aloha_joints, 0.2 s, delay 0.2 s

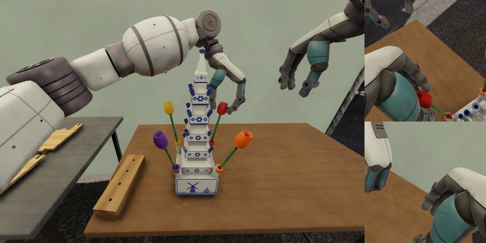R joints 143 57 -74 109 83 -88 43, 727 -233 1143, 1 0 -100, 98 17 1, 49, tips 21 23 153, 29 93 154, 6 93 154. L joints 136 23 -78 78 120 -89 -26, 740 -39 1062, -23 16 -96, 2 99 16, 34, tips 21 -31 153, 30 -84 155, 5 -85 155. Torso joints 269. Head 10 28. Camera 271 16 1245, 87 15 -47, 17 -98 0
[2.374, 0.406, -1.361, 1.354, 2.093, -1.559, -0.452, 0.28, 0.021, -0.031, 0.153, 0.030, -0.084, 0.155, 0.005, -0.085, 0.155, 2.503, 0.990, -1.289, 1.905, 1.450, -1.536, 0.744, 0.42, 0.021, 0.023, 0.153, 0.029, 0.093, 0.154, 0.006, 0.093, 0.154, 0.269, 0.175, 0.490]

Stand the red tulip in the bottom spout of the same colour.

[2.421, 0.370, -1.360, 1.284, 2.122, -1.596, -0.462, 0.53, 0.021, -0.014, 0.153, 0.030, -0.101, 0.155, 0.005, -0.101, 0.155, 2.504, 0.989, -1.288, 1.904, 1.451, -1.538, 0.743, 0.42, 0.021, 0.023, 0.153, 0.029, 0.093, 0.154, 0.006, 0.093, 0.154, 0.268, 0.174, 0.492]
